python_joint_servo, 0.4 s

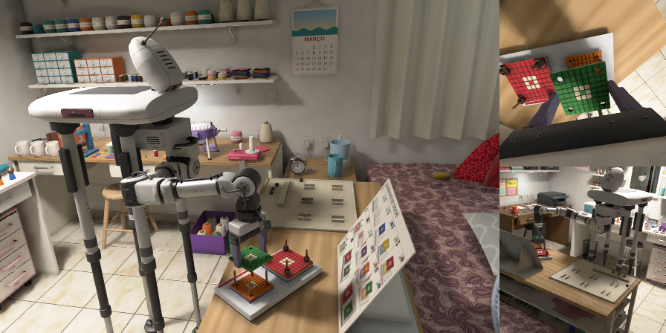R joints 91 98 -81 92 98 -99 31, 626 -375 126, -1 0 -100, -47 -88 0, 89. Torso joints 555. Base. Camera 923 -1232 723, -30 89 -34, 95 30 -5
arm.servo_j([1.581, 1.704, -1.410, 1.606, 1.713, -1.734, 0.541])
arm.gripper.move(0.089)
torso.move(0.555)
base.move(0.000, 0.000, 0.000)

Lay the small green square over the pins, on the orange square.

arm.servo_j([1.581, 1.679, -1.431, 1.577, 1.676, -1.711, 0.548])
arm.gripper.move(0.080)
